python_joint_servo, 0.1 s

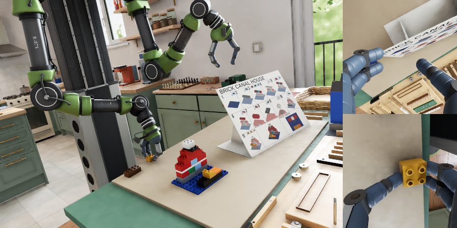R joints -69 -13 89 -31 -69 -98, 215 34 29, -16 1 -99, -99 5 16, 27, tips 0 -3 142, 12 41 147, -12 40 147. L joints 9 1 134 -23 -101 -155, 439 320 376, 0 0 -100, 69 72 0, 46, tips 0 32 146, 12 -30 146, -12 -31 147. Torso joints 813. Base. Camera 1008 -573 467, -70 67 -25, 71 68 -17
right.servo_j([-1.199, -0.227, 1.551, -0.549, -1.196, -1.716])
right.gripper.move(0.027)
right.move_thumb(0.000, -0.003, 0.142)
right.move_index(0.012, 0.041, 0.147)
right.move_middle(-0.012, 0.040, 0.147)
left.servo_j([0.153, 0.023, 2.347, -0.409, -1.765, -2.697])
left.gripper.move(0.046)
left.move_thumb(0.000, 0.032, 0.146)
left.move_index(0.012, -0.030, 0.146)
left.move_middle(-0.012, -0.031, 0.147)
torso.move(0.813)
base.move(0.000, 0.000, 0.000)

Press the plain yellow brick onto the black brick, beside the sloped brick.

right.servo_j([-1.197, -0.227, 1.551, -0.549, -1.195, -1.717])
right.gripper.move(0.012)
right.move_thumb(0.000, 0.004, 0.138)
right.move_index(0.012, 0.023, 0.145)
right.move_middle(-0.012, 0.022, 0.145)
left.servo_j([0.153, 0.024, 2.346, -0.409, -1.765, -2.697])
